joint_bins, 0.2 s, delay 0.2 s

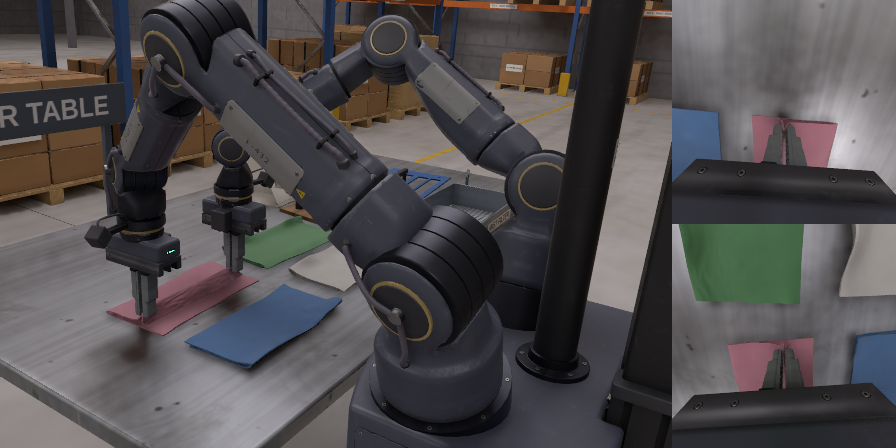R joints -9 58 10 75 -34 58 -57, 561 -67 30, 0 0 -100, -100 -4 0, 4. L joints -5 52 2 82 -28 52 -62, 550 150 31, 0 1 -100, 100 5 0, 5. Torso joints 540. Base. Camera -159 743 491, 50 -80 -33, -84 -54 5

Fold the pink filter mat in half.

128 128 128 128 128 128 128 0 128 128 128 128 128 128 128 15 128 128 128 128
